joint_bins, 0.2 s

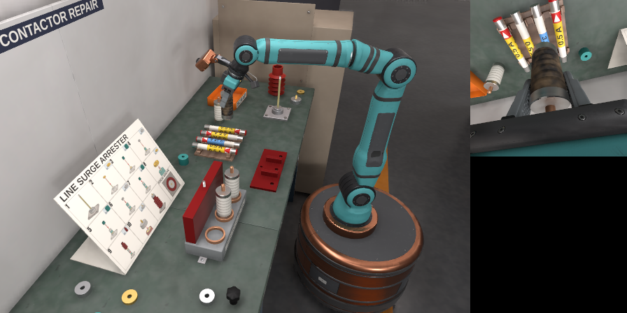R joints 0 -6 93 -7 73 21, 663 -23 240, 34 -11 -93, 33 94 1, 48. Camera 642 1196 878, -1 -80 -60, -100 2 -1

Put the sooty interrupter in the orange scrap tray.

147 129 129 135 126 113 87
